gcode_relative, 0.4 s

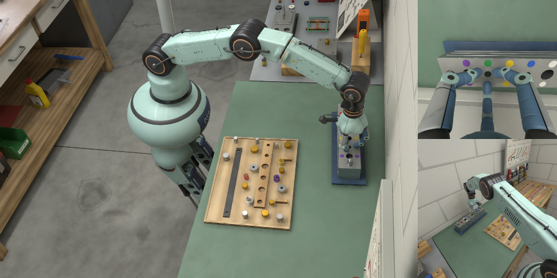R 653 -172 86, -1 -1 -100, 45 90 -1, 23, tips 0 -20 147, 17 10 146, -17 9 146. Base. Camera 614 -1221 1270, -27 63 -72, 96 23 -16

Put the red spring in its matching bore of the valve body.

G91 G1 X-8.3 Y-2.9 Z7.2 A0.0 B0.0 C0.0 S24.6
M100 (thumb) 0.0 -1.2 0.2
M100 (index) -0.1 0.9 -0.4
